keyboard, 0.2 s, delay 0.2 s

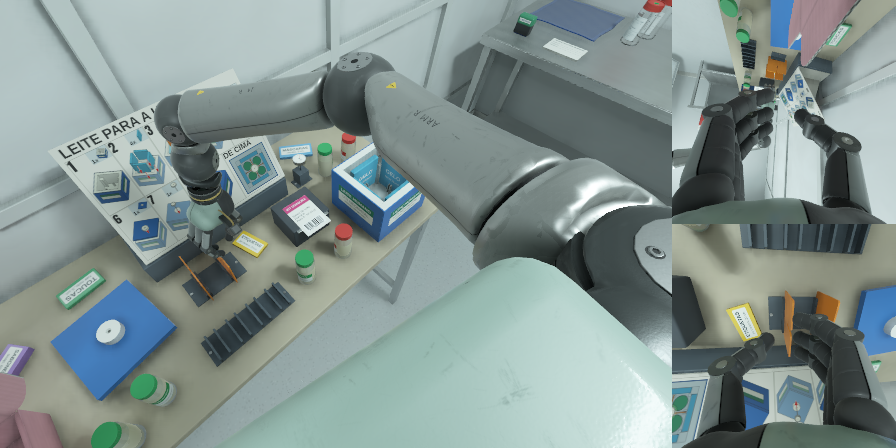R -257 638 394, -7 99 -9, -64 -12 -76, 21, tips 0 -21 145, 23 19 146, 0 18 146, -23 19 147. L -593 376 15, 39 70 59, -84 0 55, 24, tips 0 21 145, 23 -20 146, 0 -20 146, -23 -20 146. Base. Camera 787, 0 82 57, 100 0 0

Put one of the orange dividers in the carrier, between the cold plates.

R> f2
